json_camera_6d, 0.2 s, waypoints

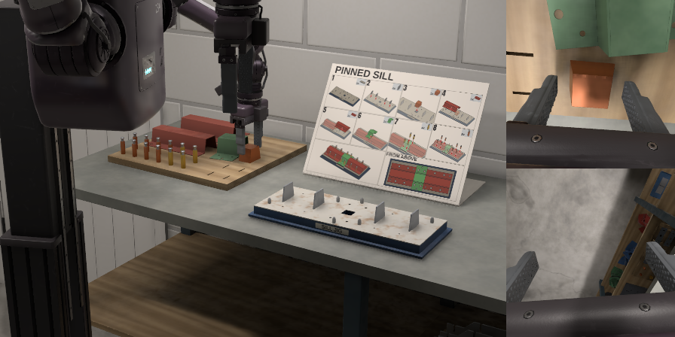R -22 -111 1262, 0 94 33, 18 -33 93, 110. L -9 -59 2232, 0 94 33, 57 -27 77, 66. Base. Camera 746, -1 -94 -33
{"right": {"position": [-0.022, -0.111, 1.262], "rotation": [-0.984, -0.056, 0.170, 0.179, -0.330, 0.927], "gripper": 0.110}, "left": {"position": [-0.009, -0.059, 2.232], "rotation": [-0.821, -0.189, 0.539, 0.571, -0.273, 0.774], "gripper": 0.066}, "base": [0.000, 0.000, 0.000]}

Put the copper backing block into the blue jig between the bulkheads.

{"right": {"position": [-0.022, -0.111, 1.262], "rotation": [-0.984, -0.055, 0.170, 0.179, -0.331, 0.927], "gripper": 0.110}, "left": {"position": [-0.009, -0.047, 2.236], "rotation": [-0.821, -0.188, 0.539, 0.571, -0.276, 0.773], "gripper": 0.066}, "base": [0.000, 0.000, 0.000]}
